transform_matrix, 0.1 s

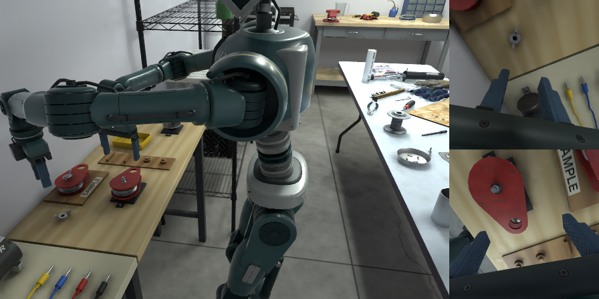R 460 4 126, 1 0 -100, 99 -16 1, 100. L 566 230 170, -1 0 -100, -81 59 1, 41. Base. Camera -27 864 669, 15 -86 -49, -98 -17 0
right matrix: 0.156 0.988 0.007 0.460 0.988 -0.156 0.001 0.004 0.003 0.007 -1.000 0.126; gripper: 0.100
left matrix: -0.591 -0.806 -0.007 0.566 -0.806 0.591 0.001 0.230 0.003 0.006 -1.000 0.170; gripper: 0.041
base: 0.000 0.000 0.000

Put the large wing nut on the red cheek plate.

right matrix: 0.155 0.988 0.006 0.481 0.988 -0.155 0.000 -0.048 0.001 0.006 -1.000 0.130
left matrix: -0.591 -0.806 -0.003 0.570 -0.806 0.591 -0.001 0.199 0.003 0.002 -1.000 0.117
